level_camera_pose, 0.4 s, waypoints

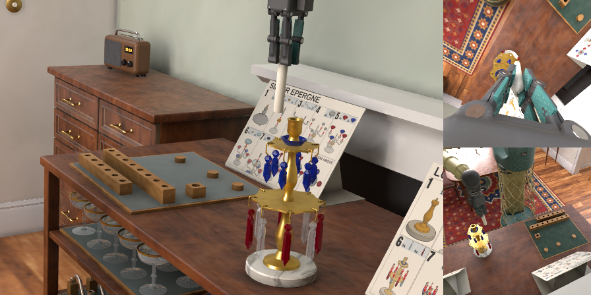R 143 206 1513, 0 100 1, 62 0 78, 16. Base. Camera 657, 2 26 96, 100 -7 0
R536551628500600501562500578016 B500500500

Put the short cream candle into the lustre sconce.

R544547611500600500570500571013
